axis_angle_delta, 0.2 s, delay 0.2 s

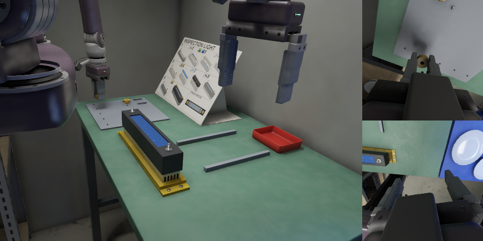R 382 -320 292, 0 0 -100, 30 -95 0, 94. L 288 431 52, 1 0 -100, 29 -96 0, 25. Base. Camera 85 -641 405, 44 81 -39, 89 -46 5

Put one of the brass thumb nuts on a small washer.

right position: 0.0 -0.1 0.0; rotation: 0.94 -0.33 -0.03 0.1
left position: 0.3 -3.8 8.9; rotation: -0.08 0.05 1.00 3.4; gripper: 0.0
base: 0.0 0.0 0.0
